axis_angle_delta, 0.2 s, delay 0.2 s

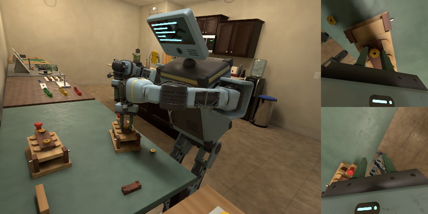R 271 -458 172, 0 0 -100, -82 -58 0, 45. L 396 -119 108, 0 0 -100, 65 -76 0, 36. Base. Camera 831 620 512, -64 -71 -31, -76 64 10

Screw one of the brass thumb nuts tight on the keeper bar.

left position: 0.0 0.0 0.0; rotation: -0.01 0.00 1.00 1.1; gripper: 0.0
